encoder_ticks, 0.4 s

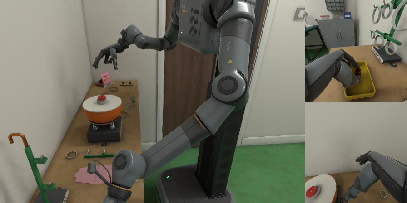R joints -5 47 -28 137 3 -67 98, 495 -176 294, 32 48 -81, 83 -56 0, 96, tips 17 -13 122, 29 106 123, 6 107 125, -13 40 66. L joints 17 44 -45 56 -8 -45 156, 592 528 32, 57 1 -82, 1 -100 -1, 9, tips 17 -29 123, 25 -63 125, 6 -45 63, -14 -42 56. Torso joints 802. Base. Camera 505 837 579, -22 -87 -44, -97 25 0
1986,2583,1734,3611,2081,1280,3165,96,17,-13,122,29,106,123,6,107,125,-13,40,66,2239,2553,1531,2682,1960,1534,3826,9,17,-29,123,25,-63,125,6,-45,63,-14,-42,56,802,0,0,2048

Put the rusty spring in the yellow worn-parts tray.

1986,2584,1734,3613,2081,1279,3166,96,17,-12,122,29,106,123,6,107,125,-13,40,66,2226,2578,1542,2740,1981,1493,3815,19,16,-20,123,26,-72,125,6,-44,67,-14,-41,60,802,0,0,2048
